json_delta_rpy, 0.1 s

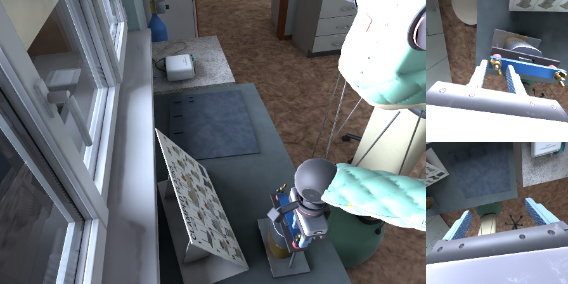R 633 -332 609, 0 0 -100, 0 -100 0, 110. L 547 500 208, 0 0 -100, -4 -100 0, 40. Camera 792 831 882, -9 -72 -69, -99 17 -4

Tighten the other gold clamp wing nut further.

{"left": {"position": {"x": 0.1, "y": 0.1, "z": 14.9}}}
